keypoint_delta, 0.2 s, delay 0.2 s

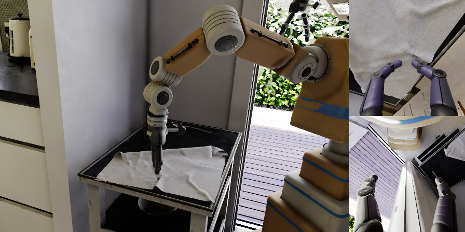R 481 72 1172, 0 100 0, -91 0 -42, 126, tips 0 -74 146, 0 74 147. L -36 459 792, 1 100 0, 22 0 -98, 20, tips 0 19 146, 0 -18 147. Camera 1182, 2 34 94, 100 -5 0

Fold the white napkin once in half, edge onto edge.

R500500500 L498503497490500503507500496t500500500i500500500
